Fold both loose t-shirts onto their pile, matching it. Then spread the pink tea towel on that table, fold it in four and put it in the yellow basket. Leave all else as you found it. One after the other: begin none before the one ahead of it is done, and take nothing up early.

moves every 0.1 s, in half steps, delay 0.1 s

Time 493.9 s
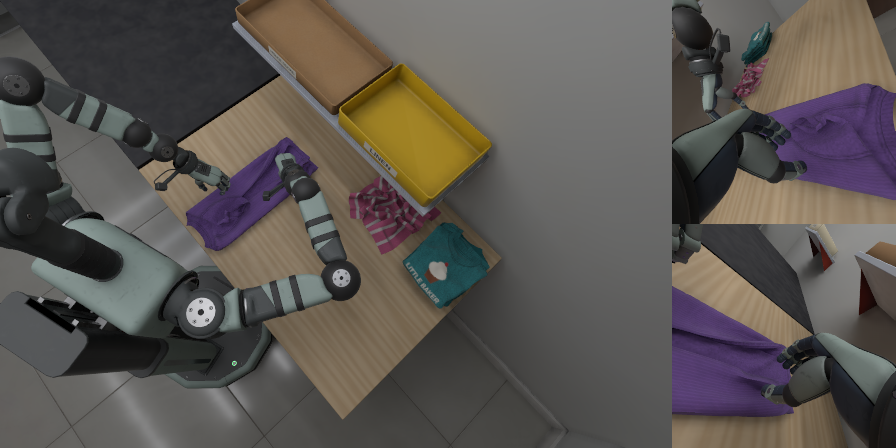C571 R474764370491599509477489597036t512515605i517563605m503563605r489564602e514713281 L423762362497600494400497501036t512485605i517437605m503436605r489436602e350664370

R476502460494520502500 L485508532498466494500
R476504463492522503500 L488508530498464494500
R475502466494522505500 L491508527497464492500
R474502470495522504500 L495506522498464491500e495512509
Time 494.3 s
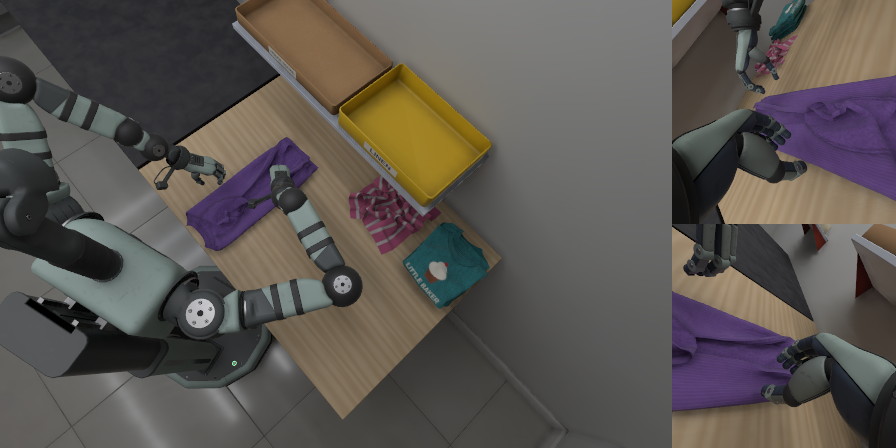C571 R470765363491599507491493599036t512515605i517563605m503563605r489564602e514712280 L421764368503600492402501478036t512485605i517437605m503436605r489436602e347665371

R473504473495522504500 L498506517499464493500
R471504477498522504500 L501506514499464496500
R473504478500522503500 L504508512499464498500
R472506481500522503500 L503506510499466498500
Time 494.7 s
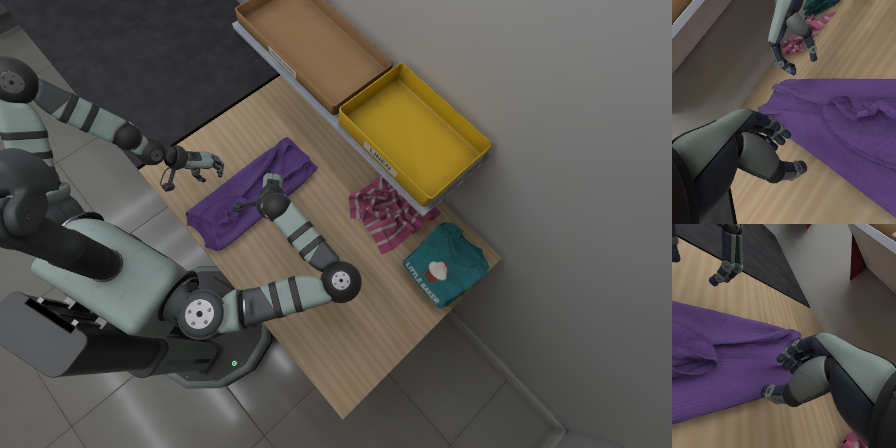C571 R463766357489599507510495599036t512515605i517563605m503563605r489564602e513710283 L421766372510599492414504450036t512485605i517437605m503436605r489436602e351665371

R473506486500522503500 L505506509498468497500
R474504490501520502500 L503504508499470496500
R478504495501514502500 L504504505500476497500
R483504495500510503500e487482526 L502502503500484500500
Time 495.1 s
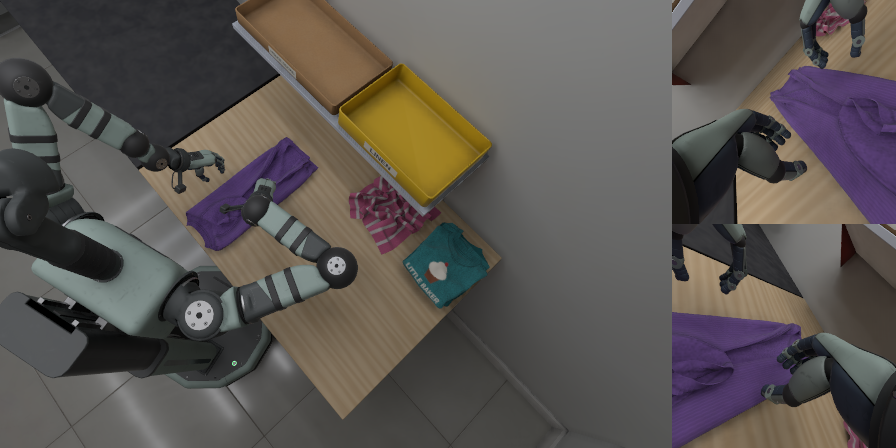C571 R458767355488599509524494597036t512515605i517563605m503563605r489564602e510707292 L422767375513599494427506432036t512485605i517437605m503436605r489436602e360663367

L502500499500492500500
R496498498500502500500
hold
hold
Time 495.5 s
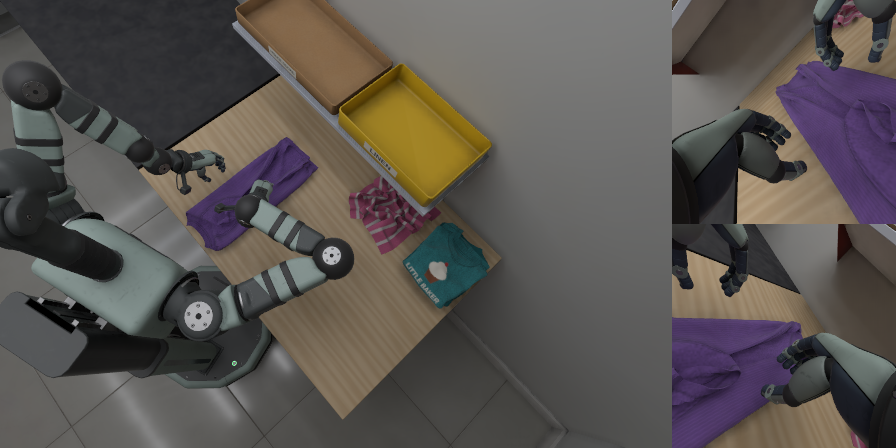C571 R457767355488599509527495596036t512515605i517563605m503563605r489564602e509704293 L423767375513599494430506429036t512485605i517437605m503436605r489436602e362662366

B500501499
B497506490
B491517474
L494498499 B486528457
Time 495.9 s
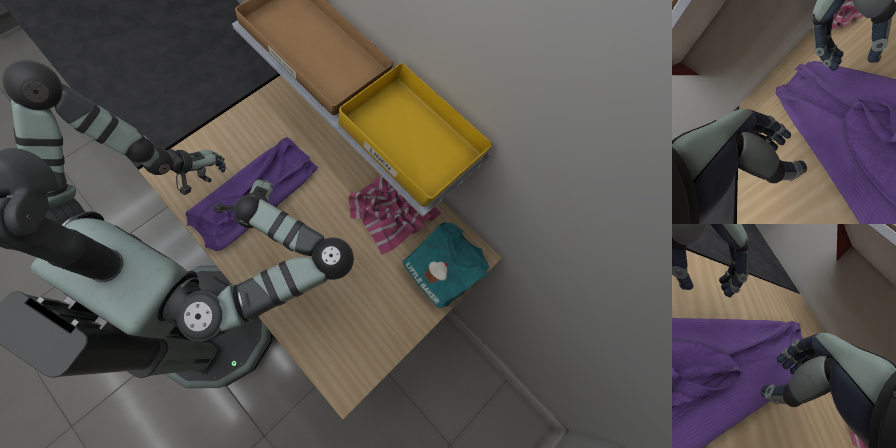C571 R458768354488599509529495596036t512515605i517563605m503563605r489564602e506704289 L423767374513599494428505431036t512485605i517437605m503436605r489436602e362662367

B482537444
B480542438
B480542438
B483537444
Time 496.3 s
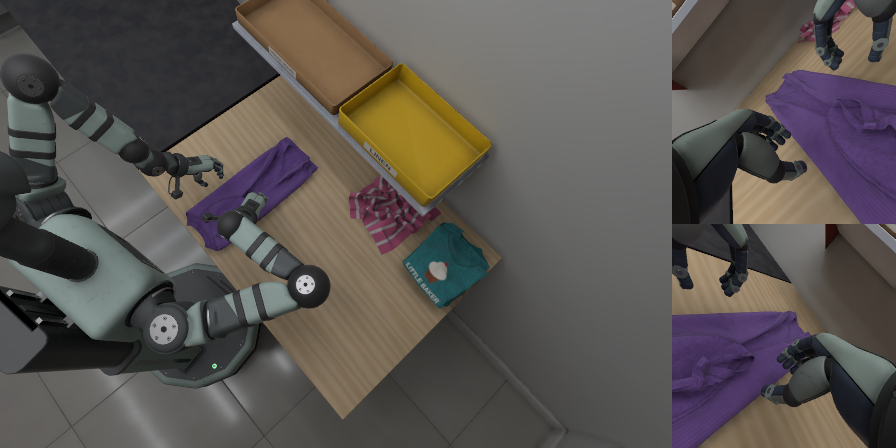C571 R450767341490599511546494588036t512515605i517563605m503563605r489564602e488704270 L420767368512599492416506446036t512485605i517437605m503436605r489436602e359662373

B487527457
B492516475
hold
hold
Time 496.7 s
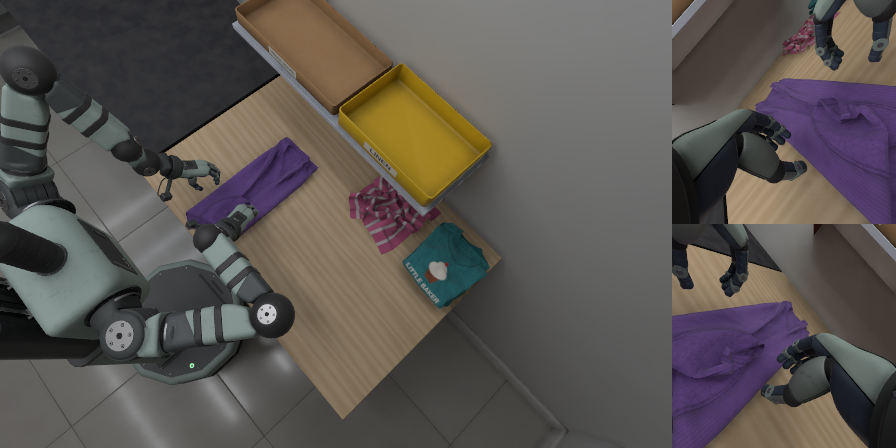C571 R446767336491599512554495584036t512515605i517563605m503563605r489564602e478705262 L419767366511599490412506453036t512485605i517437605m503436605r489436602e359662375

hold
hold
hold
R494498499
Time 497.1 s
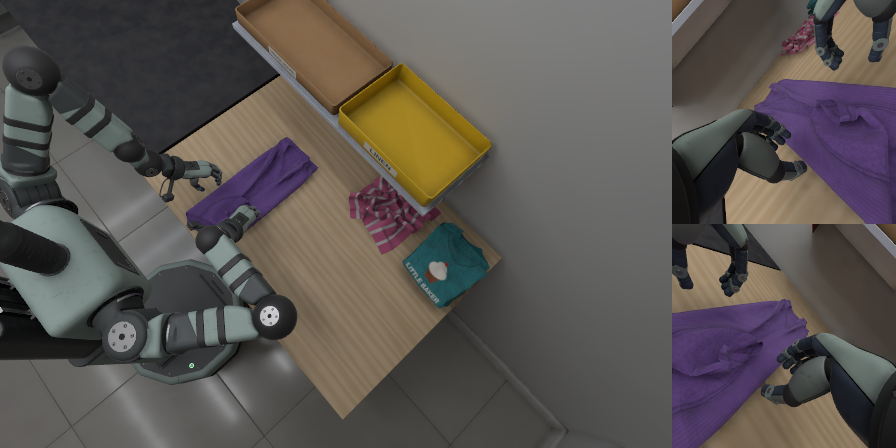C571 R447767336491599512554495584036t512515605i517563605m503563605r489564602e478704262 L420767365511599491412505453036t512485605i517437605m503436605r489436602e359662375

hold
hold
hold
hold
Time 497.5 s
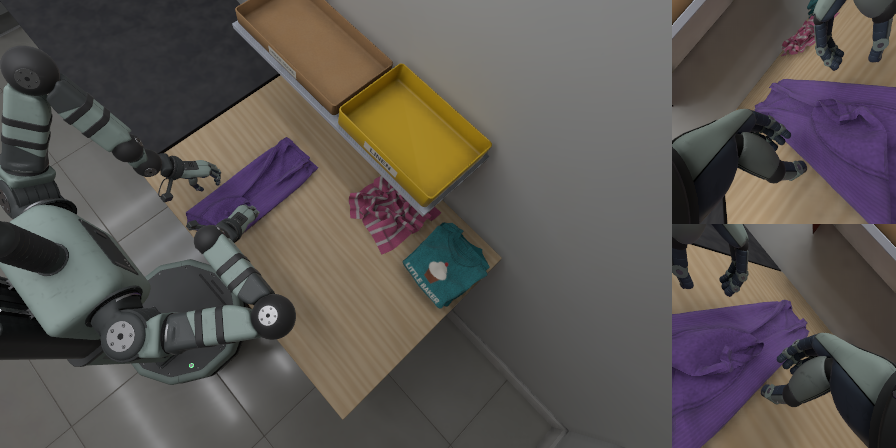C571 R447767336491599512554495584036t512515605i517563605m503563605r489564602e478704262 L420767365511599491412506453036t512485605i517437605m503436605r489436602e359662375

hold
R497500500
Re503500500 L499500498e512498508
Re503496500 Le520496512
Re503494500 Le525496516
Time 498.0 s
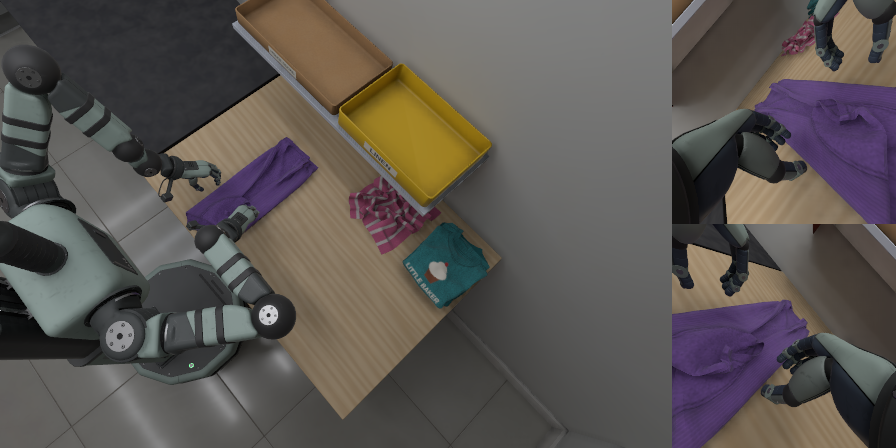C571 R447767336491599512554495584036t512515605i517563605m503563605r489564602e478704263 L420767365511599491412506453036t512485605i517437605m503436605r489436602e361662376

Re503496500 Le525496516
Re503496498 Le526496517
Re502494496 Le526496517
Re502494496 Le526498517
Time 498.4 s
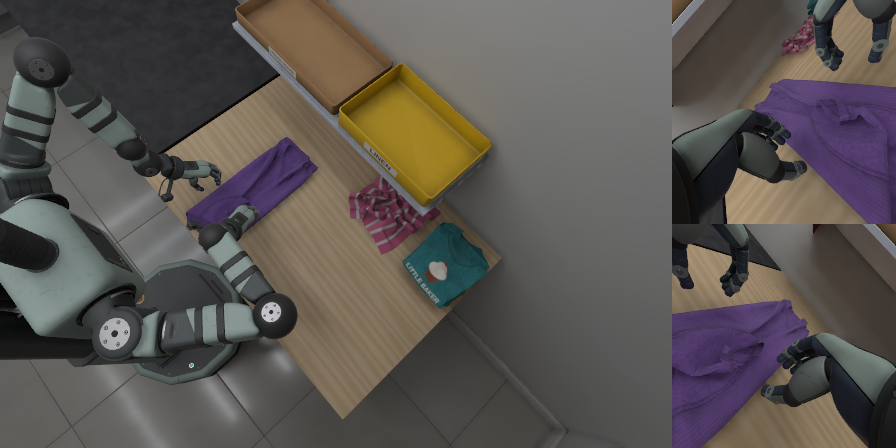C571 R447768336491599512554495584036t512515605i517563605m503563605r489564602e479702262 L420767365511599491412505453036t512485605i517437605m503436605r489436602e366660380

Re501494494 Le524498517
Re501494492 Le520498515
R496498498e499496493 L498498497e516500513
Re501496494 Le512500511
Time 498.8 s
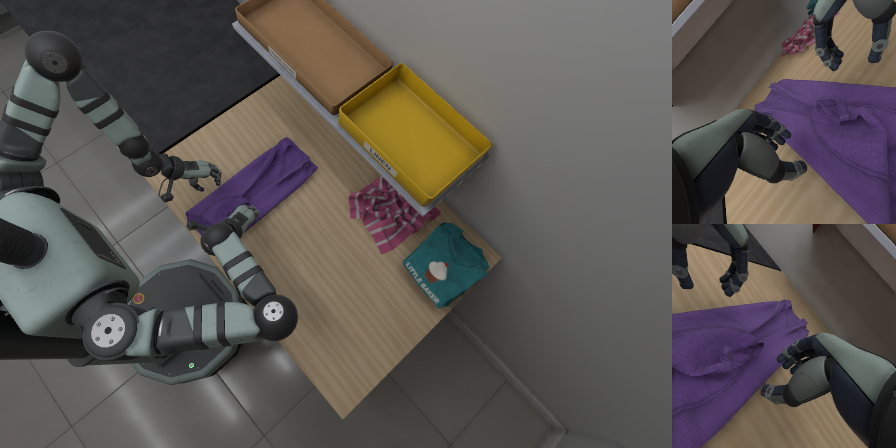C571 R447768336491599512554495584036t512515605i517563605m503563605r489564602e479701261 L420767365511599491412505453036t512485605i517437605m503436605r489436602e371659383

R497496500e499496496 Le509500508
L497498500
hold
hold
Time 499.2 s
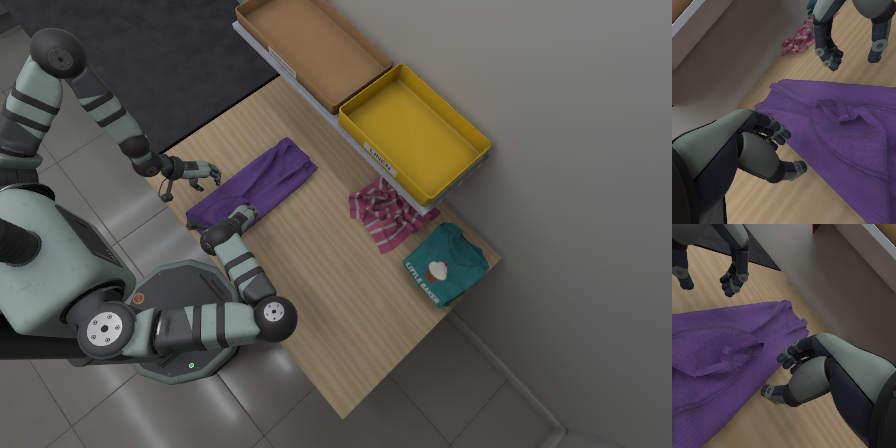C571 R447768336491599512554495584036t512515605i517563605m503563605r489564602e479700261 L419767365511599491412506453036t512485605i517437605m503436605r489436602e372659384

hold
hold
R487498490 L489500486
R473500478 L478500472
R459504471 L469504461499498498500
